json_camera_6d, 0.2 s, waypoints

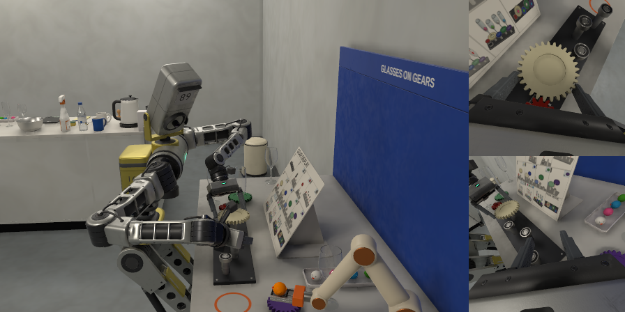R 18 243 1241, 46 24 86, 86 14 -49, 52. L -16 210 1577, 29 91 -31, -90 15 -40, 107. Base. Camera 769, -2 -95 -31
{"right": {"position": [0.018, 0.243, 1.241], "rotation": [0.238, -0.961, 0.144, 0.858, 0.138, -0.495], "gripper": 0.052}, "left": {"position": [-0.016, 0.210, 1.577], "rotation": [0.320, -0.398, -0.860, -0.903, 0.147, -0.404], "gripper": 0.107}, "base": [0.000, 0.000, 0.000]}

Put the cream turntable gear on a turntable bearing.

{"right": {"position": [0.017, 0.243, 1.240], "rotation": [0.238, -0.960, 0.144, 0.858, 0.139, -0.495], "gripper": 0.052}, "left": {"position": [-0.016, 0.213, 1.578], "rotation": [0.319, -0.400, -0.859, -0.903, 0.148, -0.404], "gripper": 0.097}, "base": [0.000, 0.000, 0.000]}
